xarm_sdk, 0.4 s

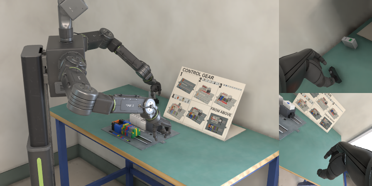R 431 -329 150, 0 1 -100, 90 43 0, 21, tips 12 16 104, 12 62 105, 5 37 62, -9 34 56, -18 33 50. L 549 405 55, 1 0 -100, -78 -63 -1, 27, tips 12 -12 105, 12 -66 105, 5 -36 62, -8 -34 55, -18 -33 50. Base. Camera 95 -1936 973, 14 92 -35, 99 -15 -1
right.set_servo_cartesian([430.7, -328.9, 149.9, 179.9, -0.4, 115.6])
right.set_gripper_position(220)
right.move_thumb(12.3, 16.0, 104.2)
right.move_index(12.5, 62.4, 104.9)
right.move_middle(5.3, 36.5, 62.3)
right.move_ring(-8.6, 33.5, 55.8)
right.move_little(-17.7, 32.8, 50.0)
left.set_servo_cartesian([548.9, 404.6, 55.4, -179.6, -0.2, -51.1])
left.set_gripper_position(280)
left.move_thumb(12.3, -12.0, 104.7)
left.move_index(12.4, -66.2, 105.3)
left.move_middle(4.8, -36.1, 62.2)
left.move_ring(-8.4, -34.0, 55.3)
left.move_little(-18.0, -33.0, 50.1)
base.move(0.0, 0.0, 0.0)

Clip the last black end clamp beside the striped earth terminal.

right.set_servo_cartesian([430.7, -328.7, 149.9, 179.9, -0.5, 115.6])
right.set_gripper_position(221)
right.move_thumb(12.4, 15.9, 104.2)
right.move_index(12.4, 62.2, 104.9)
right.move_middle(5.2, 36.6, 62.5)
right.move_ring(-8.6, 33.5, 55.7)
right.move_little(-17.4, 32.9, 50.1)
left.set_servo_cartesian([548.8, 404.3, 34.1, -180.0, 0.2, -50.6])
left.set_gripper_position(200)
left.move_thumb(12.8, -18.7, 104.2)
left.move_index(13.0, -60.0, 104.8)
left.move_middle(5.2, -36.2, 61.7)
left.move_ring(-8.4, -33.9, 54.8)
left.move_little(-17.6, -33.0, 49.9)
base.move(-0.1, -0.1, 0.0)
